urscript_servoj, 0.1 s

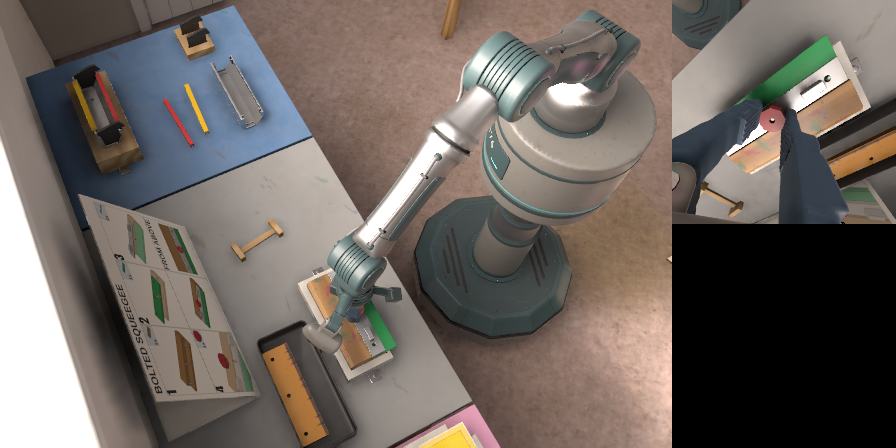R joints -37 54 76 1 50 69, 565 399 911, -1 0 -100, 54 84 -1, 28. Torso joints 244. Base. Camera 665 822 2111, -7 -46 -88, -99 12 1
servoj([-0.6377, 0.9508, 1.3204, 0.0096, 0.8751, 1.1964])
rq_move(175)
set_torso([0.244])
set_base([0.000, 0.000, 0.0000])

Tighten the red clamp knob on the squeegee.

servoj([-0.6266, 0.9496, 1.3255, 0.0031, 0.8617, 1.6952])
rq_move(255)
